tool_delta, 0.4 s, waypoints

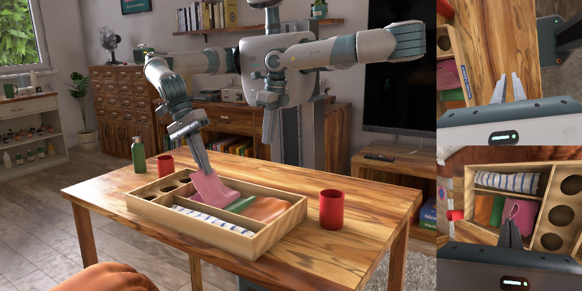R -56 358 975, 33 88 -34, -69 47 55, 2. L 145 328 1162, -13 99 11, 64 0 77, 16. Base. Camera 460, -2 28 96, 100 6 0

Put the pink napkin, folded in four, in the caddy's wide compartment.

R500527521502500500498 L499500500 B500500500
